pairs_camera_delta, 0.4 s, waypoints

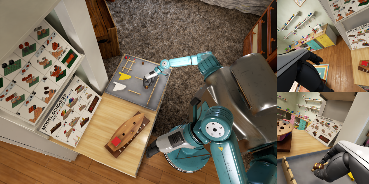R 67 -46 1361, -20 80 57, -95 -2 -31, 6, tips 16 32 124, 15 62 125, 7 44 67. L 90 184 584, 0 47 88, 94 -29 15, 96, tips 15 12 123, 21 -106 124, 4 -106 125. Base. Camera 1273, 0 -47 -88

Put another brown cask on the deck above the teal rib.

R: position x=-29 y=+48 z=-37 rotation rx=+12.0 ry=-11.1 rz=-5.9 grip=-6 thumb thumb_x=+0 thumb_y=+3 thumb_z=+0 index index_x=+0 index_y=-4 index_z=-1 middle middle_x=+0 middle_y=+0 middle_z=+0 | L: position x=+0 y=+0 z=+0
